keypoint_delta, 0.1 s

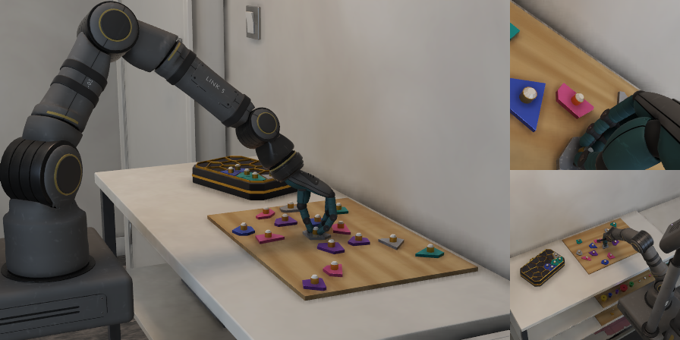R 109 486 1503, 0 100 0, 100 0 -10, 5, tips 13 29 105, 18 47 105, 3 47 106. Base. Camera 513, 0 24 97, 100 1 0

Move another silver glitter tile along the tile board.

R500501500496499500505499499t500499500i500501500m500501500 B500500500
